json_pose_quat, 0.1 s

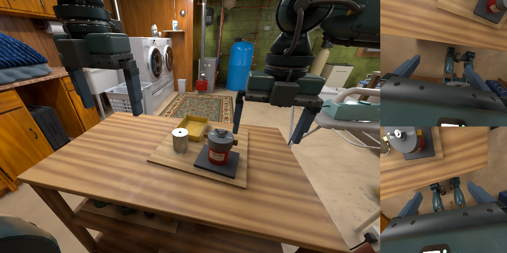R 414 -48 275, 0 0 -100, 0 -100 0, 110. L 327 260 333, 0 0 -100, 0 -100 0, 110. Base. Camera 116 28 446, 82 26 -52, 30 -95 0
{"right": {"position": [0.414, -0.048, 0.275], "rotation": [0.000, 1.000, 0.000, -0.001], "gripper": 0.110}, "left": {"position": [0.327, 0.260, 0.333], "rotation": [0.001, 1.000, 0.000, -0.001], "gripper": 0.110}, "base": [0.000, 0.000, 0.000]}

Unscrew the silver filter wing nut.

{"right": {"position": [0.413, -0.050, 0.275], "rotation": [0.000, 1.000, 0.000, 0.000]}, "left": {"position": [0.327, 0.259, 0.334], "rotation": [0.000, 1.000, 0.000, 0.000]}, "base": [0.020, 0.017, -0.011]}
